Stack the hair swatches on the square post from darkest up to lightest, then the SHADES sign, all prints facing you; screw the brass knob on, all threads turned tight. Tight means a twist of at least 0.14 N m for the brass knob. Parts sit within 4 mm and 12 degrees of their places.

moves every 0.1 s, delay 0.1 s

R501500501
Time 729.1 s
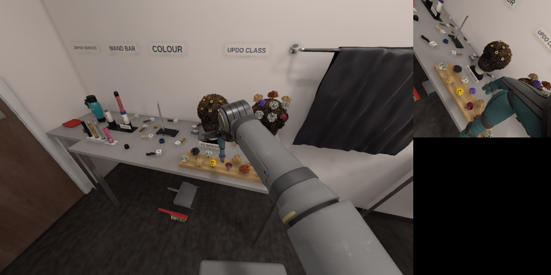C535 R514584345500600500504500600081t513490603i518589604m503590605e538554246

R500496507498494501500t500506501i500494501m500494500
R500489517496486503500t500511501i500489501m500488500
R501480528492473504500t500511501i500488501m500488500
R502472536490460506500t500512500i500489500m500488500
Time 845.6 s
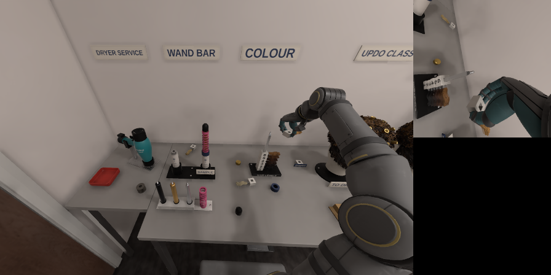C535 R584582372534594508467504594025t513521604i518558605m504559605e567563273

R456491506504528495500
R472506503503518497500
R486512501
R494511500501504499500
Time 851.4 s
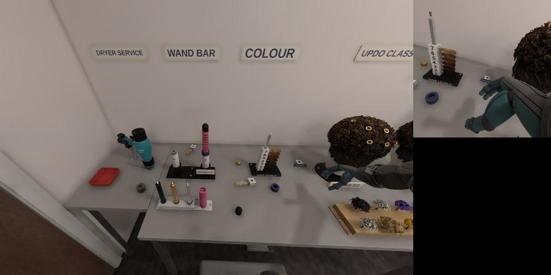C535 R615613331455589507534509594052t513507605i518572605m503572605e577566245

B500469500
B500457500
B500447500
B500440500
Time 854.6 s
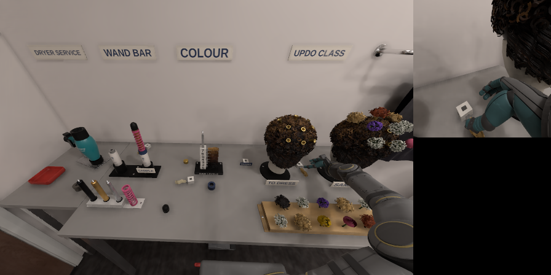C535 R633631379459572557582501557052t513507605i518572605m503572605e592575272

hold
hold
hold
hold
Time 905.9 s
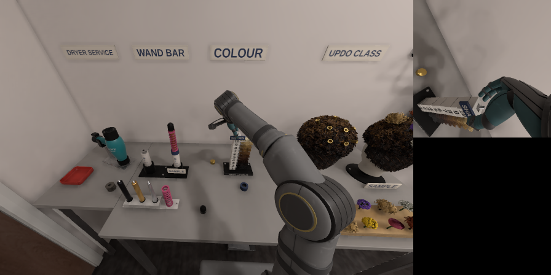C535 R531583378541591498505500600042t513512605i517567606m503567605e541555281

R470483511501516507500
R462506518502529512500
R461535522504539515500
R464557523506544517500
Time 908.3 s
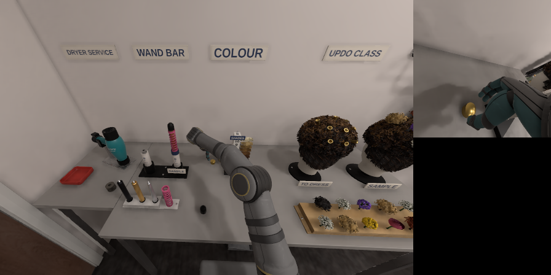C535 R507632391500600500587500549041t512513605i517567606m503566605e527578309

R501499500
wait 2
R502507501
R502513501
R502519501
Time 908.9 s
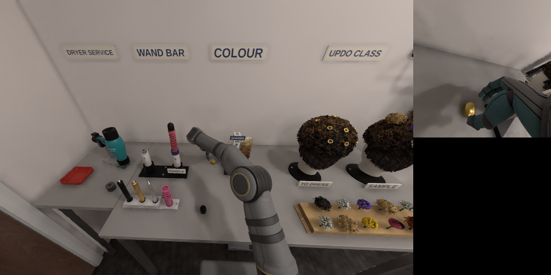C535 R508633391500600500587500549041t512513605i517567606m503566605e527578309

R501519501t500503500i500497500m500497500
R501516500t500508500i500491500m500492500
R501512500t500512500i500487500m500488500
Rt500503500i500498500m500499500
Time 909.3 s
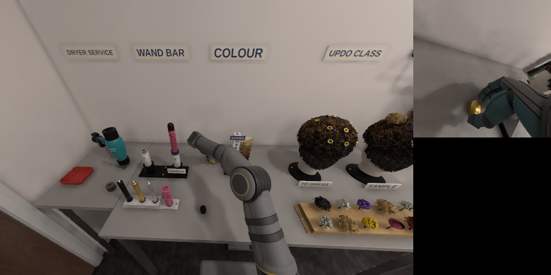C535 R508638391500600500587500549032t513517605i517562606m503562605e527579310

Rt501508498i500495498m500498499
Rt501511497i500494498m500498499
Rt501515496i500490497m500494498
Rt501512497
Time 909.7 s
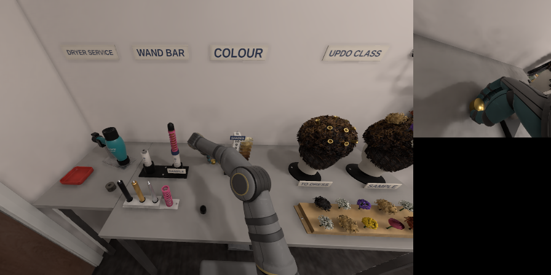C535 R508640391500600500587500549022t513523604i518557605m503558605e527580310

Ri500491498
Rm501496499
hold
R501498500t501512497
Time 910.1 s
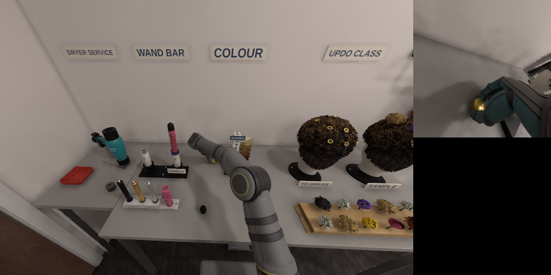C535 R508640391500600500587500549021t513523604i518556605m503557604e527580310

R500488500
R500476500500499500500
R501457499500496500500e504490493
R503442498500490500500
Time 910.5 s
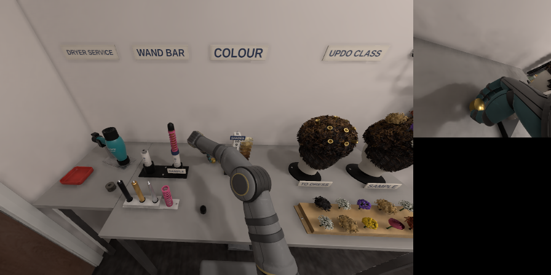C535 R508636391500600500587500549020t513523604i518556605m504557605e527579310

R507429497500481500500
R511421495500471500500
R515417493500462500500
R517416492500456500500
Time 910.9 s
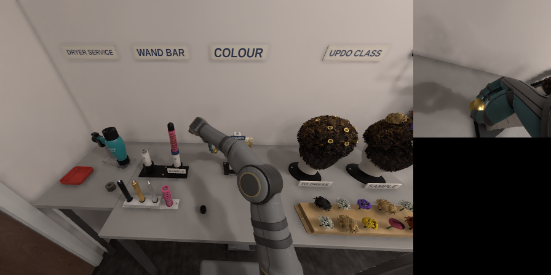C535 R510615390500600500576500565020t513523604i518556605m504557605e531572305

R520416491500453500500
R522417489500450499500e531478470
R528421486501449499500e532484474
R535426482501448499500t502512497i499492498
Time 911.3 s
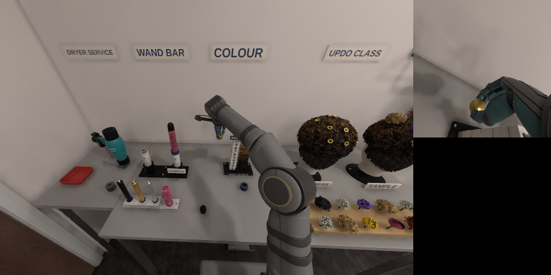C535 R514594388499600499543501590020t513523604i518556605m504557605e539562294

R542440478501450500500
R546457476501454500500
R539479479501464500500
R529497485501476500500
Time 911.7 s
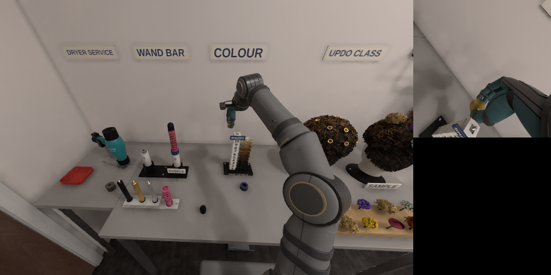C535 R527573381500600500487500599020t513523604i518556605m504557605e549560288

R516506491500486500500
R509508496
R504505498
hold
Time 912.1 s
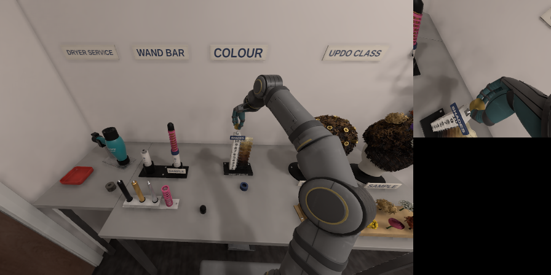C535 R532574378500600500471500596020t513523604i518556605m504557605e554559283

hold
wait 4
R500501500
hold
hold
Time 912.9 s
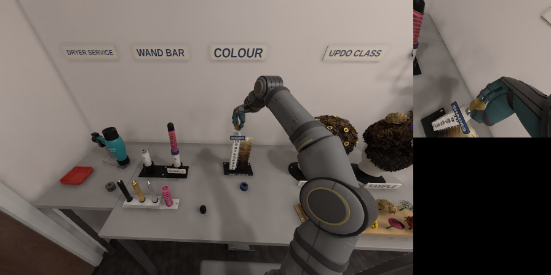C535 R532575378500600500471500596020t513523604i518556605m504557605e555559283

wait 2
R501501500
R501503500
R502505499
R502506499
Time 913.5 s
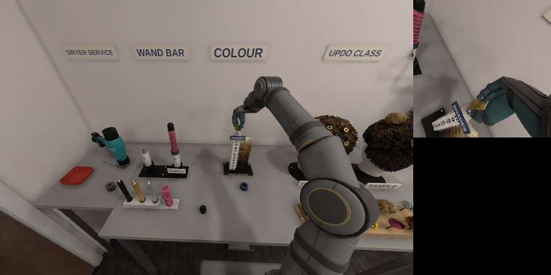C535 R532575378500600500471500596020t513523604i518556605m504557605e555559283

R501507499
R500507500
R500506500
R500506500
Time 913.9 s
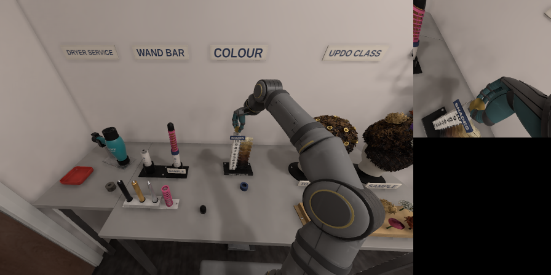C535 R532577378500600500471500596020t513523604i518556605m504557605e555558281

R500506500
hold
R501503500
hold
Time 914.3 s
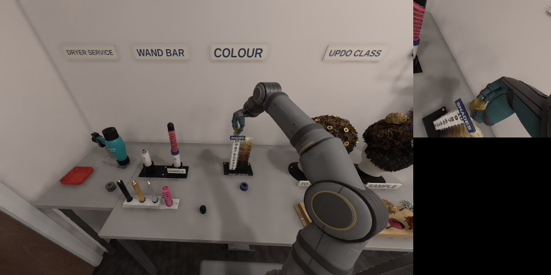C535 R532579378500600500471500596020t513523604i518556605m504557605e555558281

hold
hold
R500501500500521500500t503514496i499490497m500495499
R500501500500541500500t503519494i499487496m500494498
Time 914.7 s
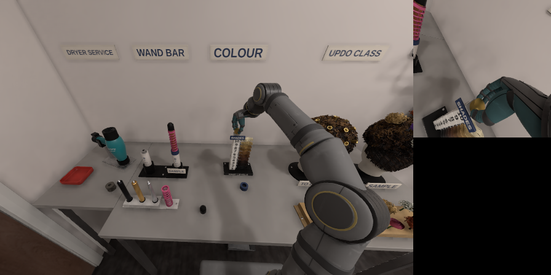C535 R532579378500600500471500596020t513524604i518556605m504557605e555558280

R500501500500559500500
R501500500500567500500t503520494i499486496m500493498
R501500500500571500500
R501500500501572500500m500492498
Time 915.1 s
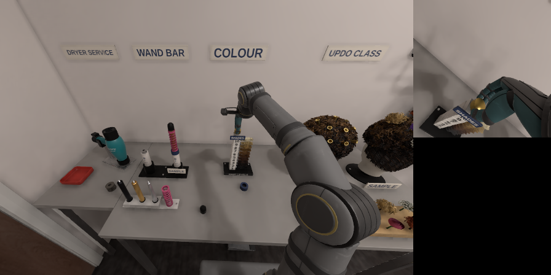C535 R532580378499600499526501597019t514525604i518556605m503557605e547555279

R502500500501573499500t502518493i499485495
R502500500501570499500t500514495i500488496m500494498
R501500500501555498500t499505498i500496499m500499499
R500500499500535498500t499501500i500501500m500502500
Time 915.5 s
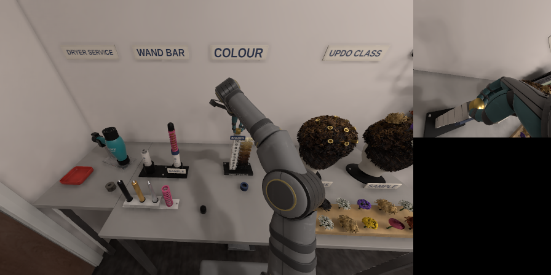C535 R533579378498600499583502555019t515523604i518555605m503555605e540560291

R500500499500516499500t500501500i500503501m500503501
R500500500500501500500t501500500i500503500m500503500
R501499501500480500500t500499500i500503500m500503500e519485481
R501499501500459500500t500494500i500506500m500506500
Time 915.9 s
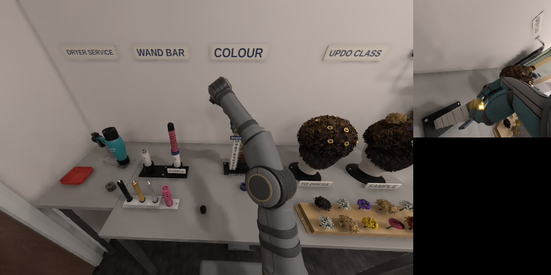C535 R532579378500600500592500538024t515522605i518559605m503558605e534566299

R501499500500443500500t498491499i500506500m500506500
R500500498500434500500t498491499i500504500
R499500498501431500500t498494500
R499500499501430500500t499499500e527488465
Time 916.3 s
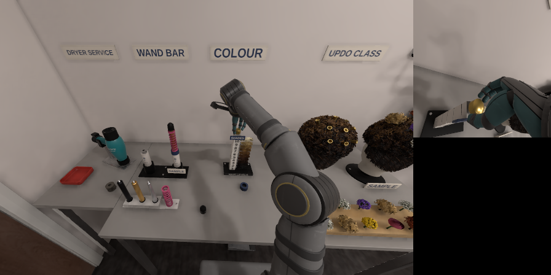C535 R533580378499600498559502581038t514513604i518564605m503564605e542558288

R499499500502430500500
R500499501502430500500
R501498501502429501500
R501497501502429501500t500503500i500497500m500498500
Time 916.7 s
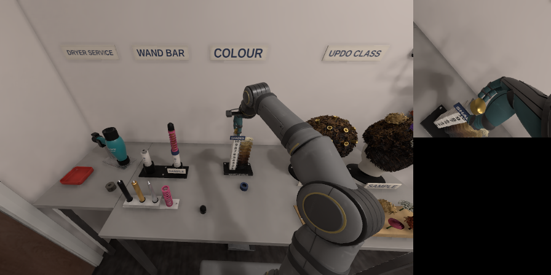C535 R532580378501600498491502600039t513513604i518564605m503565605e551556280

R502497501501429501500t500508500i500492500m500492500
R502498501501433501500t500507500i500494500m500494500
R502501501500448501500t500506499m501499500
R501503500500467501500t499500500i500498500m500499500
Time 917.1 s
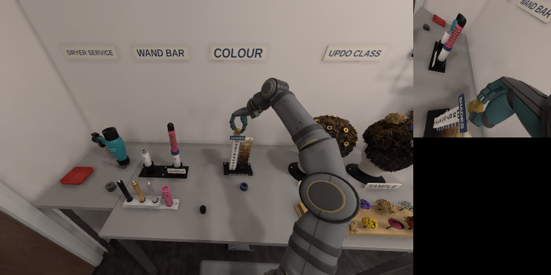C535 R532579378501600500428501569027t513519604i518558605m503559605e560565291

R500503500500485501500t500498500i500495500m500496500
R500501500500499500500
R500500500500521500500i500500499e510487479
R501499500500541500500t500505500i500496499m501500500
